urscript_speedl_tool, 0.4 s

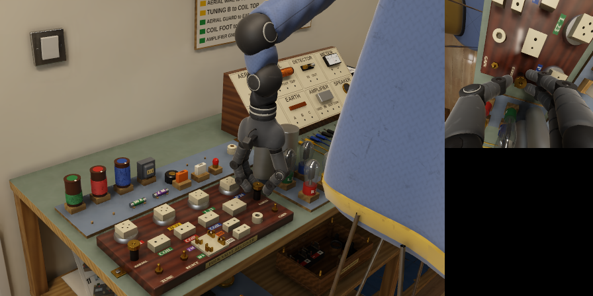R 111 602 1026, 3 100 1, -85 2 53, 23, tips 0 -23 177, 15 22 178, -15 22 178. Base. Camera 670, 2 44 90, 100 -4 0

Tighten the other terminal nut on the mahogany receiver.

speedl(in_tool([-0.007, 0.001, 0.002, 0.00, -0.01, -1.41]), a=5)
rq_move(216)
set_thumb([0.000, 0.000, 0.000])
set_index([0.000, 0.000, 0.000])
set_middle([0.000, 0.000, 0.000])
set_base([0.000, 0.000, 0.000])
